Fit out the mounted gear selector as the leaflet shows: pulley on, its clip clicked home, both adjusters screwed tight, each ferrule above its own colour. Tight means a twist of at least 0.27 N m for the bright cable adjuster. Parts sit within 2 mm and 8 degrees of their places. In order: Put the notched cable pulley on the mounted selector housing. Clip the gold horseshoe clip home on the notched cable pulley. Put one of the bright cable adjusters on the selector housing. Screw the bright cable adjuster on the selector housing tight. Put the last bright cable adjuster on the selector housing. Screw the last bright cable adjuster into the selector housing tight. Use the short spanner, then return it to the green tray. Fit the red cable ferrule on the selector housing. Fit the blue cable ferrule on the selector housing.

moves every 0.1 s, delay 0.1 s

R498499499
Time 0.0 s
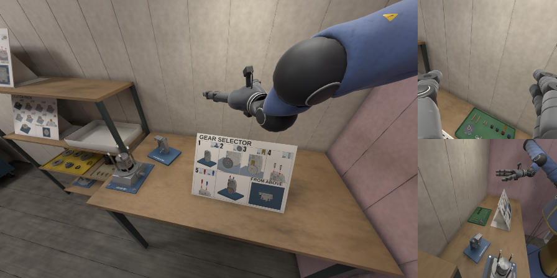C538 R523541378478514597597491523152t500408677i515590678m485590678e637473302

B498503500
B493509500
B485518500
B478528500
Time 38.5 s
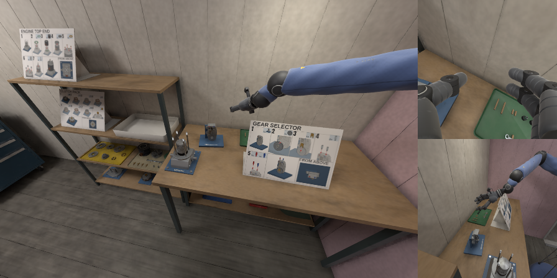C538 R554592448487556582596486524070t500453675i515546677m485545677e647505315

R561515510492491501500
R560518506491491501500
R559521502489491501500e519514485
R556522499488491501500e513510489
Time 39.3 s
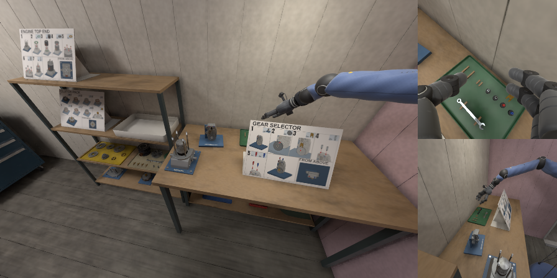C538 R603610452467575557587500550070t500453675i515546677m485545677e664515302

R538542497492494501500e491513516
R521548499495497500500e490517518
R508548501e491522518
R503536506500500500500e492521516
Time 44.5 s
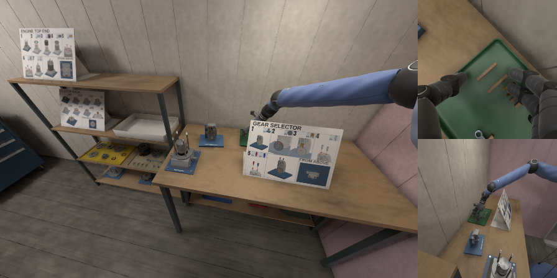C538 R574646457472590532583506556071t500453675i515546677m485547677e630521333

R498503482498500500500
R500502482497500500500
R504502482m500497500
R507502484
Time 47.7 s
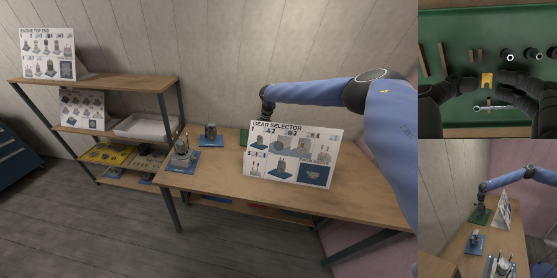C538 R592653447500600500596500471025t500476658i515523660m485523660e613531344

hold
Ri500500501m500500501
Rt500504501i500496501m500497501
Rt500505500m500496500
Ri500495500m500495500
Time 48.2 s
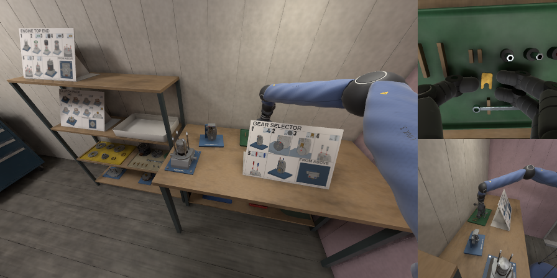C538 R592653447500600500596500471024t500476658i515523660m485523660e614532344

Rt500503500i500495500m500495500
Rt500503500i500495500m500496500
Ri500496500m500496500
Rt500503500i500496500m500496500
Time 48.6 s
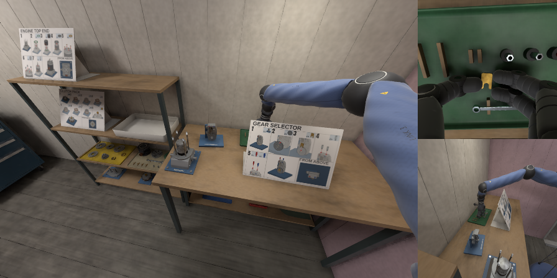C538 R592653447500600500596500471013t500481658i515517660m485517660e614532344

Rt500498500i500500501m500496500
Rt500500499i500499500m500499500
Rt500502498i500498499m500499499
R498500499i500499499
R498497499t500504499i500498500m500499500
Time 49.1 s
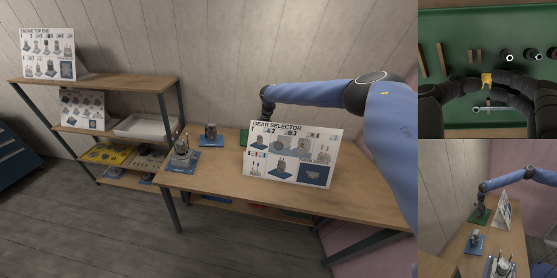C538 R592653447500600500596500471011t500481658i515515660m485515660e614532344

R498494499
R498488499t500503499i500498499
R499484499t500503499i500497499m500497499
R499481499
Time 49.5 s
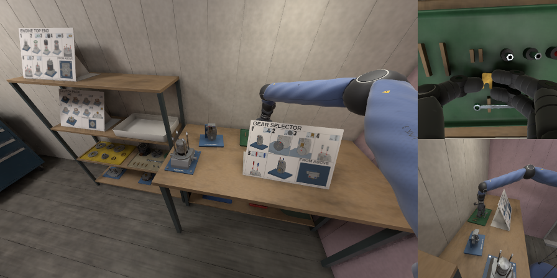C538 R592651447500600500596500471011t500482658i515516661m485516660e614531343

R499482499
R499488499
R499495499499500500500
R499499499
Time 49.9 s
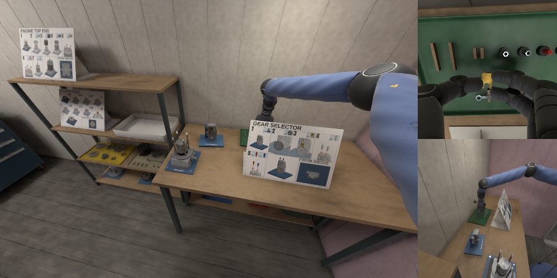C538 R592645447500600501596500471011t500482659i515515660m485515660e614527343

hold
hold
hold
R492487499501500500500t500504498i500496498m500496498
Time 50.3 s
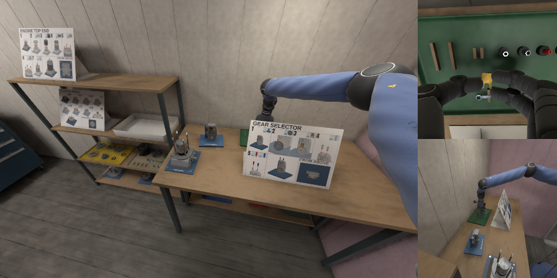C538 R592645447500600500596500471011t500482659i515515660m485515660e613527343

R483475500501499501500
R469464501502499503500t500505498
R458461502502499505500
R453460502502499505500
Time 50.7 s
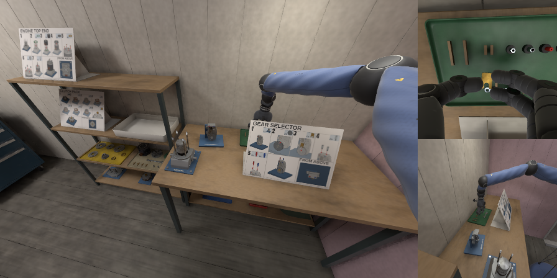C538 R585637447498600501596502472011t500482659i515515660m485515660e613522342

R451459502503499505500
R449459501504498505500
R451461499506498505500
R449464495510498503500
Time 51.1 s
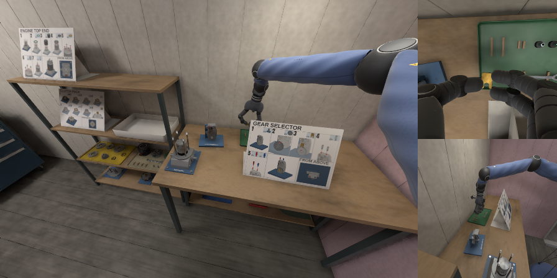C538 R565620448491599506596510474010t500482659i515515660m485515660e610514341

R448468490514497501500
R450475485520496499500
R454483480525496497500
R458490477528497495500e518485485
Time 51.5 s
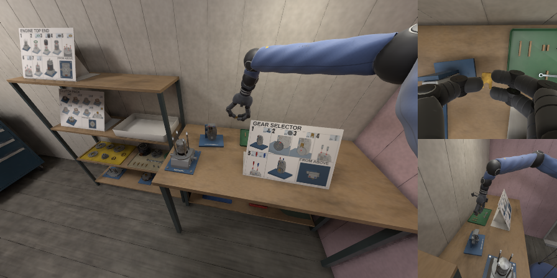C538 R544608446489596525597516481010t500482659i515515660m485515660e616507336

R464498475529497494500e507484490
R468505474529497492500e499492497
R472510475529498492500e491499504
R475515478529499492500e480507513
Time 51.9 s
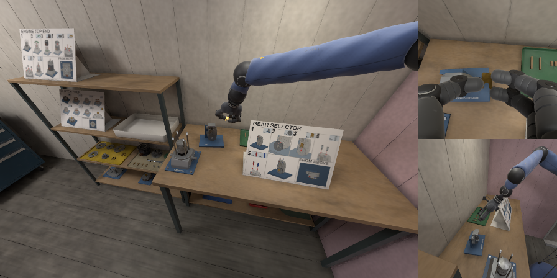C538 R529606437496579562599512492010t500482659i515515660m485515660e619500332

R476518478529499492500
R478524481528500492500
R481533486528501494500
R483541490528501495500e453560535
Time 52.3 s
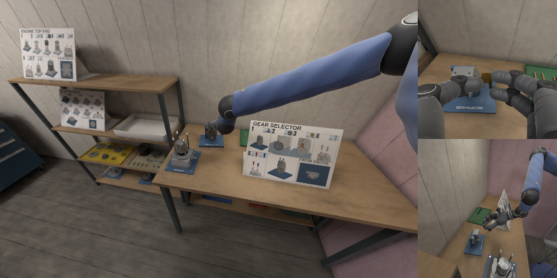C538 R519612429502548588600503496010t500482659i515515660m485515660e607504339

R484545494526501496500e457576532
R483546499523500497500
R483540505517501498500
R483528511510501499500
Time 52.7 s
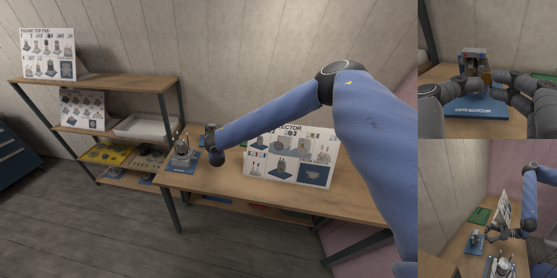C538 R513629427503515599600500497010t500483659i515515660m485515660e590531351

R487514511
R492504506
hold
R500500499
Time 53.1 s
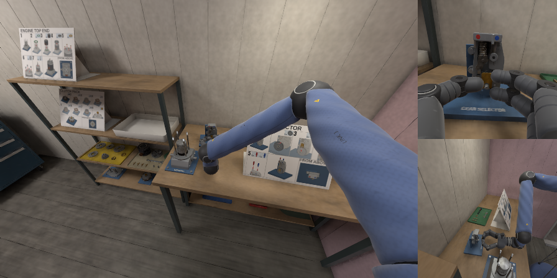C538 R508636431504506600600499497010t500483659i515515660m485515660e582541354

hold
hold
R499502505501500501500
R499504510
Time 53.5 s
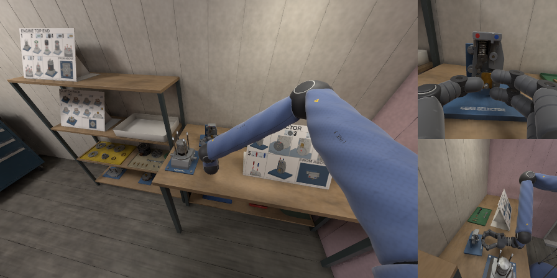C538 R508637431504506600600499496010t500482659i515515660m485515660e581541354

R498503511501500501500
R499501508500500501500
R500500505
R500499504
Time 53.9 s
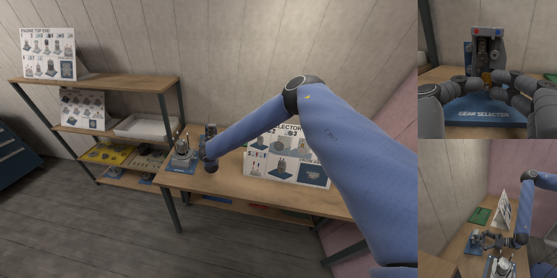C538 R508638435503505600600501497010t500482659i515515660m485515660e574536355

hold
hold
hold
R499500499t500507496i500495498m500495498
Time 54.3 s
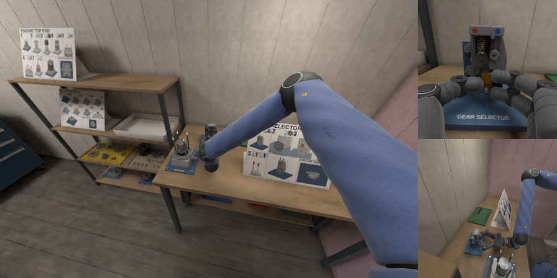C538 R508638437503505600600501497010t500482660i515515660m485515660e572535355

R499502499500500501500t500511493i500491496m500491496
R499503499t500516490i500487494m500487494
R499503499i500487493m500487493
R499504499
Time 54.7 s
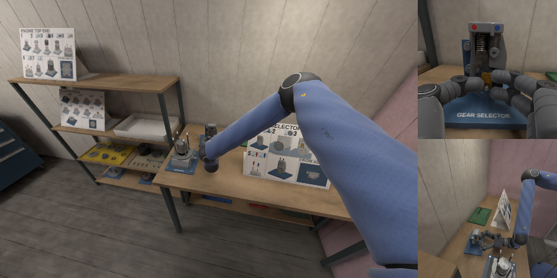C538 R508640437503505600600502497010t500483659i515514661m485515661e571535355

R499504499
R499503500t500513491i500489494m500488493
R499505500t500511493i500490495m500490495
R499506500t500509495i500492497m500492496
